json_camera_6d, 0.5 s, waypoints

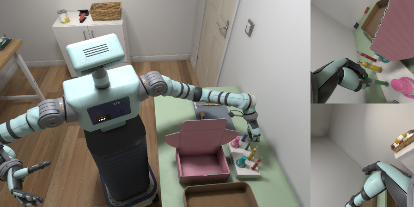R -309 211 549, 99 -15 -1, 10 73 -68, 81, tips 13 -10 103, 18 89 104, 3 90 105. L 489 176 1013, 23 65 72, -30 -66 69, 6, tips 13 -30 105, 20 -49 105, 6 -48 106. Base. Camera 1804, -2 -70 -72
{"right": {"position": [-0.309, 0.211, 0.549], "rotation": [-0.114, -0.669, -0.735, 0.104, 0.728, -0.678], "gripper": 0.081, "thumb": [0.013, -0.010, 0.103], "index": [0.018, 0.089, 0.104], "middle": [0.003, 0.090, 0.105]}, "left": {"position": [0.489, 0.176, 1.013], "rotation": [-0.928, 0.370, -0.044, -0.296, -0.661, 0.690], "gripper": 0.006, "thumb": [0.013, -0.030, 0.105], "index": [0.020, -0.049, 0.105], "middle": [0.006, -0.048, 0.106]}, "base": [0.000, 0.000, 0.000]}

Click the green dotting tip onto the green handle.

{"right": {"position": [-0.309, 0.211, 0.549], "rotation": [-0.114, -0.669, -0.734, 0.104, 0.727, -0.679], "gripper": 0.081, "thumb": [0.013, -0.010, 0.103], "index": [0.018, 0.089, 0.104], "middle": [0.003, 0.090, 0.105]}, "left": {"position": [0.489, 0.179, 1.017], "rotation": [-0.931, 0.362, -0.046, -0.297, -0.679, 0.672], "gripper": 0.000, "thumb": [0.015, -0.051, 0.096], "index": [0.019, -0.040, 0.101], "middle": [0.005, -0.037, 0.101]}, "base": [0.000, 0.000, 0.000]}
